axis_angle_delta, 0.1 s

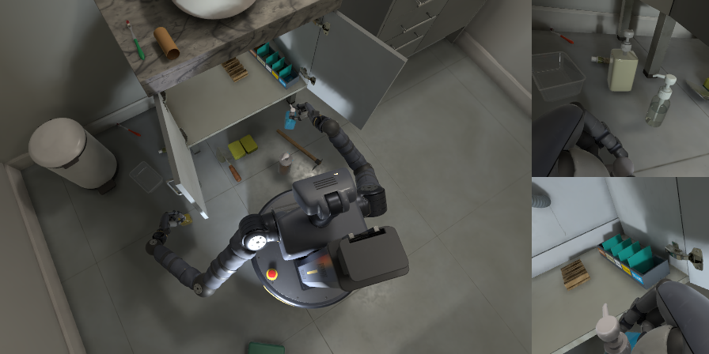R 578 -83 391, 34 75 -58, 91 -41 0, 10, tips 15 29 124, 16 63 125, 6 45 63, -10 43 56, -22 42 51. L 308 555 115, 19 -68 -71, -96 -28 0, 8, tips 15 -30 124, 15 -62 125, 7 -45 63, -10 -42 56, -22 -41 51. Base. Camera -105 247 1621, 32 -10 -94, -26 -96 1

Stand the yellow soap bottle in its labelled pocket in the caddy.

right position: 5.1 -1.2 1.0; rotation: -0.01 0.00 -1.00 8.8; gripper: 0.0; thumb: 0.2 1.2 -0.3; index: 0.2 -1.3 -0.4; middle: 0.0 0.0 0.0; ring: 0.0 -0.1 0.0; little: 0.0 0.0 0.0
left position: 0.0 0.0 0.0; rotation: -0.15 -0.32 0.94 0.1; gripper: 0.0; thumb: 0.1 -1.2 -0.4; index: 0.2 1.2 -0.4; middle: 0.0 0.0 0.1; ring: 0.0 0.1 0.1; little: 0.1 0.0 0.0
